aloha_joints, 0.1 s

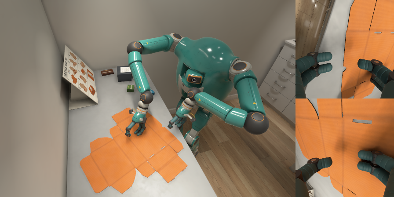R joints 112 34 -109 88 61 -45 -86, 620 -8 26, 56 13 -82, -82 -2 -57, 45, tips 0 -31 130, 12 31 132, -12 31 130. L joints 83 60 -75 137 52 -82 -85, 410 113 42, 42 -10 -90, 91 -3 42, 45, tips 0 32 129, 12 -30 131, -12 -30 130. Torso joints 454. Base. Camera 948 458 831, -50 -54 -68, -74 67 2
[1.445, 1.049, -1.303, 2.385, 0.911, -1.427, -1.484, 0.36, 0.000, 0.032, 0.129, 0.012, -0.030, 0.131, -0.012, -0.030, 0.130, 1.952, 0.602, -1.901, 1.530, 1.061, -0.793, -1.494, 0.36, 0.000, -0.031, 0.130, 0.012, 0.031, 0.132, -0.012, 0.031, 0.130, 0.454, 0.000, 0.000, 0.000]

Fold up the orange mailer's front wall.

[1.446, 1.057, -1.300, 2.392, 0.912, -1.426, -1.484, 0.36, 0.000, 0.032, 0.129, 0.012, -0.030, 0.130, -0.012, -0.030, 0.131, 1.936, 0.596, -1.910, 1.548, 0.993, -0.798, -1.436, 0.41, 0.000, -0.032, 0.130, 0.012, 0.044, 0.134, -0.012, 0.031, 0.131, 0.453, -0.024, 0.014, 0.000]
